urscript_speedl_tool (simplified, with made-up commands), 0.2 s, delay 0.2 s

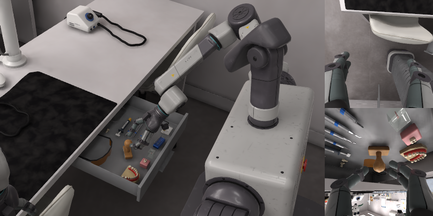R -2 1018 948, -60 77 -21, 33 0 -94, 46, tips 0 -32 146, 12 31 147, -12 31 146. L -237 700 355, 0 100 0, 43 0 90, 126, tips 0 75 145, 12 -74 147, -12 -74 147. Camera 1097, 7 66 75, 99 -11 0

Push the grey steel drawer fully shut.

right: speedl(in_tool([0.062, 0.058, -0.144, 0.20, -0.30, 0.14]), a=5)
right: rq_move(161)
right: set_thumb([0.000, 0.000, 0.000])
right: set_index([0.000, 0.000, 0.000])
right: set_middle([0.000, 0.000, 0.000])
left: speedl(in_tool([-0.002, 0.001, -0.002, 0.00, 0.00, 0.00]), a=5)
left: rq_move(0)
left: set_thumb([0.000, 0.000, 0.000])
left: set_index([0.000, 0.000, 0.000])
left: set_middle([0.000, 0.000, 0.000])
